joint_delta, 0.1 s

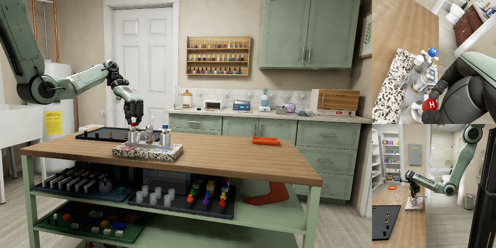R joints 7 11 100 -39 -108 79, 521 -176 965, 0 0 -100, -16 -99 0, 10, tips 20 36 149, 21 76 150, 8 53 89, -13 48 79. Torso joints 786. Base. Camera -400 -786 1143, 92 35 -17, 36 -93 2

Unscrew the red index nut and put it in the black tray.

R501497504501506491490t501513497i502489497m500500496r500500497
